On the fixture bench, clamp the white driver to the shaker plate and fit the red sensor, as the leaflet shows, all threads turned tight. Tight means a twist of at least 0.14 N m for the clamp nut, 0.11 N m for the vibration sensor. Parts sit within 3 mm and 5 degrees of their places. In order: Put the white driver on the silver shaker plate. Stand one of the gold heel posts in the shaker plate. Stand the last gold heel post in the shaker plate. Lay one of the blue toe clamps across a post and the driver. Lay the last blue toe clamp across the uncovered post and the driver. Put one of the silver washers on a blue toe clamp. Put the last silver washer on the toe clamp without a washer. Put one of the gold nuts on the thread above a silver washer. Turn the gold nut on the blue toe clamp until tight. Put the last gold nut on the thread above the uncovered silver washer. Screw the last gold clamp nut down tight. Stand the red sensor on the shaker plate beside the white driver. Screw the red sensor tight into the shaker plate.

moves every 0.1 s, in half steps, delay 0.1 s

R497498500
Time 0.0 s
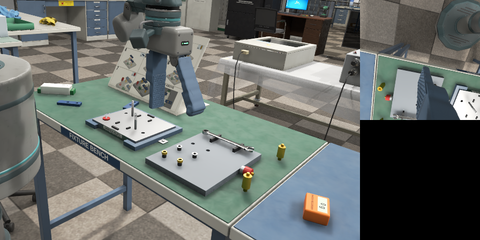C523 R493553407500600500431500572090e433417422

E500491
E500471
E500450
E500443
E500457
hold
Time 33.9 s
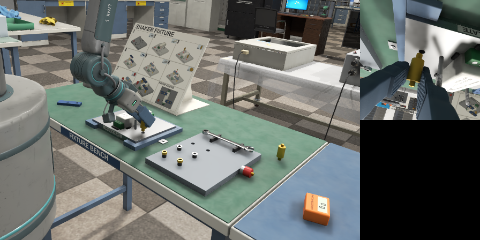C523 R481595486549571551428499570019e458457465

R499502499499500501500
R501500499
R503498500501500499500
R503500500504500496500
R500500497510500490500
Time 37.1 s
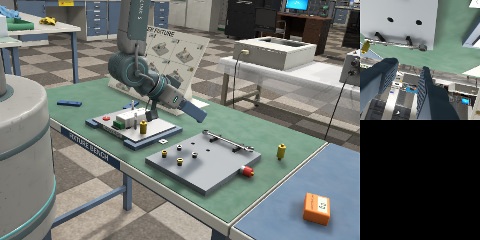C523 R523581475569557545448497585036e475450444

R608498471497514501500
R608498470497512501500
R608498470498512499500
R608498472498510499500
R608498474498510499500
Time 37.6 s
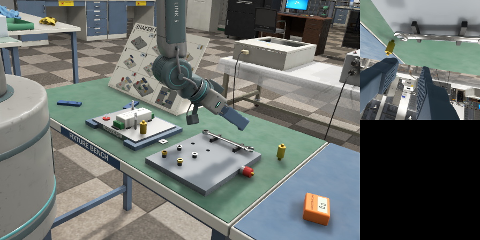C523 R552581468573558536457498590036e483453433

R608502473499510497500
R602514477499508497500
R581538487
R556554497498502499500
R526540503
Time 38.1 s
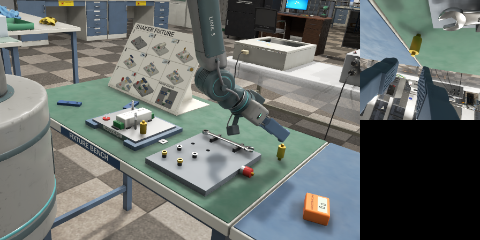C523 R576589463575558531462500592036e492464428

R505514504
hold
hold
hold
hold
R497496503
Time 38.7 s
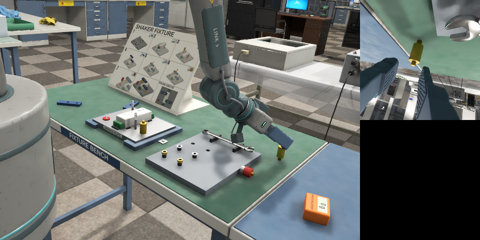C523 R577591464576558531462500593036e493467429

hold
R495496502
hold
hold
hold
R512524503
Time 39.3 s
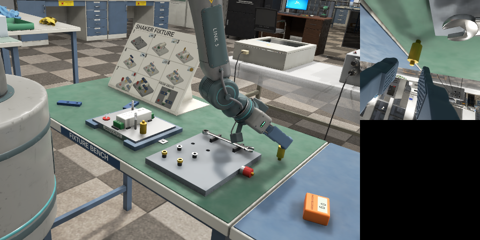C523 R576591464576558531462500593036e493466429

R524546505501500498500
R523546503
R514522497
R504506495
hold
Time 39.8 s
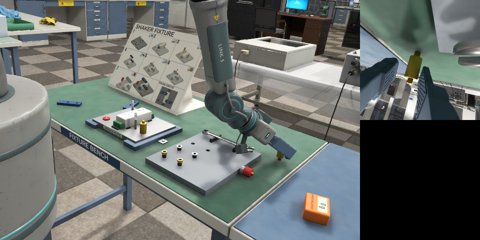C523 R581599464576557531462500593036e496476429

hold
R497496501500502500475
hold
R498496499500500500500
hold
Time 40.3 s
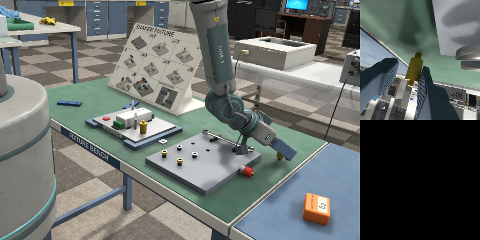C523 R581599464576557531463500593019e496476429

hold
hold
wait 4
R496496499
hold
hold
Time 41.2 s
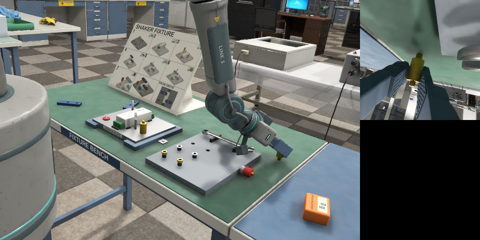C523 R581599464576557531463500593019e496476429

hold
R497472501
R497446501
R492416503505502504500
R480404507507504509500
R455410520510506517500
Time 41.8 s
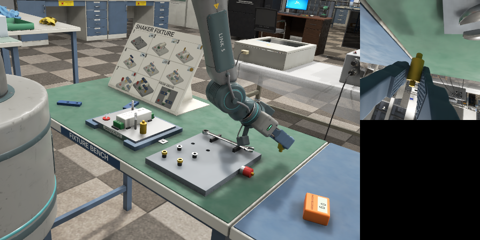C523 R580588465575558531464497593019e492462428

R428432533512508526500
R410464542511508532500
R407486542508510536500
R406500542507510537500
R409502540506512538500
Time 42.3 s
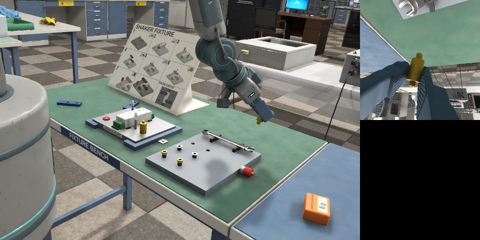C523 R561576473561573531474481595019e480446431

R411500538504514536500
R415500535503516534500
R432500527502512526500
R453500519500508518500
R466498513500506515500
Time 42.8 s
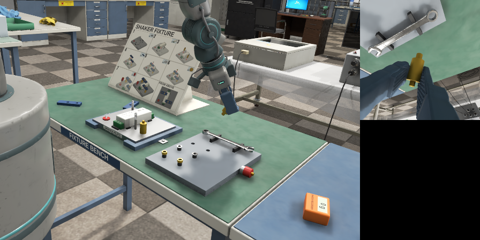C523 R541577482542587527493473596019e472441436

R469498514502506514500
R467498515501506512500
R453498519498510517500
R435498526494516524500
R419498531492522529500
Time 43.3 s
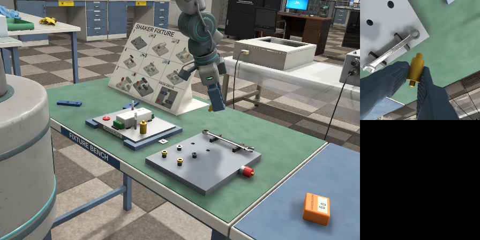C523 R530577487530593523505474596019e468439439

R416498533490524530500
R411498536485522526500
R409498537477522518500
R407498536471520508500
R408498534469518496500
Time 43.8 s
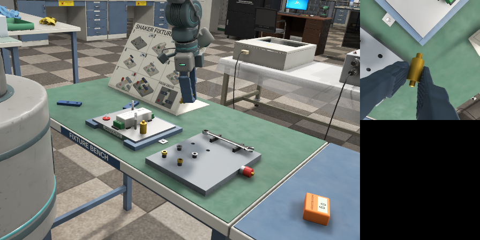C523 R507578496515599502529494596019e458440450

R410498533471514485500
R415496535473510477500
R417496534478506472500
R419496535481502466500
R417496536487498464500
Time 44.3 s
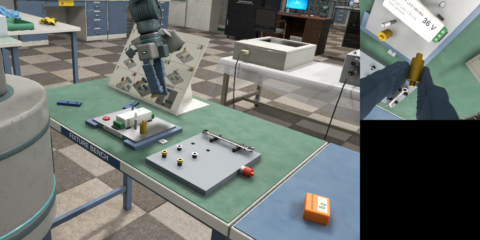C523 R487577505531593480537507593019e439444466

R418496539491494463500
R420510539496490464500
R423534536499488465500
R445560525498492471500
R474578509498496478500
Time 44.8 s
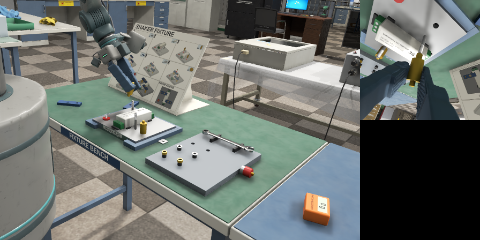C523 R467582515561576479532502595019e418455480

R496564499498498486500
R501530496
R499502496502500499500
hold
hold
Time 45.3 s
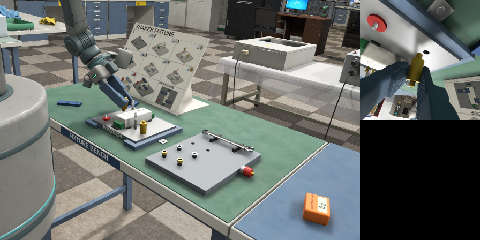C523 R465592516567571479531500595019e416464484

R504502505
R506508513503502501500
R506510513504502501500
R504508505
hold
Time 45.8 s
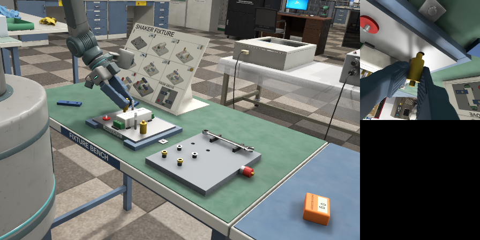C523 R466595519567571479532498595019e417467485

R502500495
R503500497499500498500
R503500497499500496500
R499500498496500491500
R497502499496500482500
